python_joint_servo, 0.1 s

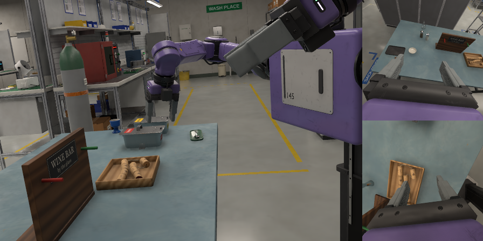R joints 142 80 44 128 43 119 91, 413 -372 167, 12 -28 -95, -99 -6 -10, 70. L joints 150 99 66 129 -65 -77 -146, 472 320 375, 79 -32 -52, -39 -92 -3, 94. Torso joints 753. Base. Camera 693 754 409, -29 -93 -22, -94 32 -9
right.servo_j([2.482, 1.392, 0.773, 2.234, 0.755, 2.077, 1.590])
right.gripper.move(0.070)
left.servo_j([2.619, 1.722, 1.157, 2.260, -1.128, -1.349, -2.540])
left.gripper.move(0.094)
torso.move(0.753)
base.move(0.000, 0.000, 0.000)

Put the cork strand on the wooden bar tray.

finish()
